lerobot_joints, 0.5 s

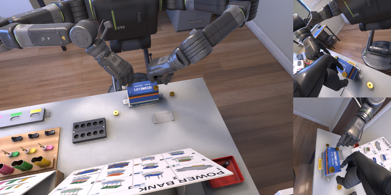R joints 117 47 -92 123 89 -59 27, 429 -67 132, 0 0 -100, 59 81 0, 16, tips 15 25 124, 15 69 125, 7 43 74, -10 40 65, -21 39 60. L joints 117 34 -99 91 138 -76 -70, 453 68 133, 0 0 -100, 52 85 0, 17, tips 14 -24 125, 15 -69 125, 6 -43 74, -10 -40 65, -21 -39 59. Torso joints 173. Base. Camera 899 -53 669, -57 8 -82, 19 98 -3
{"right_j1.pos": 116.8, "right_j2.pos": 47.0, "right_j3.pos": -91.8, "right_j4.pos": 123.4, "right_j5.pos": 89.3, "right_j6.pos": -58.6, "right_j7.pos": 26.8, "right_grip.pos": 17, "right_thumb_x.pos": 14.6, "right_thumb_y.pos": 25.1, "right_thumb_z.pos": 124.2, "right_index_x.pos": 15.2, "right_index_y.pos": 68.8, "right_index_z.pos": 125.1, "right_middle_x.pos": 6.6, "right_middle_y.pos": 43.3, "right_middle_z.pos": 73.5, "right_ring_x.pos": -9.7, "right_ring_y.pos": 40.0, "right_ring_z.pos": 65.1, "right_little_x.pos": -21.4, "right_little_y.pos": 38.7, "right_little_z.pos": 59.6, "left_j1.pos": 117.2, "left_j2.pos": 34.1, "left_j3.pos": -99.1, "left_j4.pos": 91.2, "left_j5.pos": 138.2, "left_j6.pos": -75.5, "left_j7.pos": -69.7, "left_grip.pos": 18, "left_thumb_x.pos": 14.5, "left_thumb_y.pos": -24.2, "left_thumb_z.pos": 124.9, "left_index_x.pos": 15.1, "left_index_y.pos": -69.1, "left_index_z.pos": 125.5, "left_middle_x.pos": 6.2, "left_middle_y.pos": -43.3, "left_middle_z.pos": 73.8, "left_ring_x.pos": -10.0, "left_ring_y.pos": -40.0, "left_ring_z.pos": 65.5, "left_little_x.pos": -21.5, "left_little_y.pos": -38.7, "left_little_z.pos": 58.9, "t1.pos": 173.4, "forward.pos": 0.0, "left.pos": 0.0, "turn_left.pos": 0.0}

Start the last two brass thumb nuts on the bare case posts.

{"right_j1.pos": 108.5, "right_j2.pos": 51.1, "right_j3.pos": -89.6, "right_j4.pos": 107.5, "right_j5.pos": 106.1, "right_j6.pos": -59.2, "right_j7.pos": -15.5, "right_grip.pos": 16, "right_thumb_x.pos": 14.1, "right_thumb_y.pos": 24.7, "right_thumb_z.pos": 124.2, "right_index_x.pos": 15.1, "right_index_y.pos": 68.4, "right_index_z.pos": 125.0, "right_middle_x.pos": 6.6, "right_middle_y.pos": 43.5, "right_middle_z.pos": 73.2, "right_ring_x.pos": -9.7, "right_ring_y.pos": 39.7, "right_ring_z.pos": 65.7, "right_little_x.pos": -20.9, "right_little_y.pos": 38.7, "right_little_z.pos": 59.1, "left_j1.pos": 129.4, "left_j2.pos": 52.5, "left_j3.pos": -113.0, "left_j4.pos": 114.6, "left_j5.pos": 120.5, "left_j6.pos": -49.2, "left_j7.pos": -24.5, "left_grip.pos": 18, "left_thumb_x.pos": 14.5, "left_thumb_y.pos": -24.3, "left_thumb_z.pos": 124.9, "left_index_x.pos": 14.9, "left_index_y.pos": -68.6, "left_index_z.pos": 125.5, "left_middle_x.pos": 5.8, "left_middle_y.pos": -43.9, "left_middle_z.pos": 74.2, "left_ring_x.pos": -10.0, "left_ring_y.pos": -40.1, "left_ring_z.pos": 65.8, "left_little_x.pos": -21.4, "left_little_y.pos": -39.5, "left_little_z.pos": 59.4, "t1.pos": 173.9, "forward.pos": 0.0, "left.pos": 0.0, "turn_left.pos": 0.0}
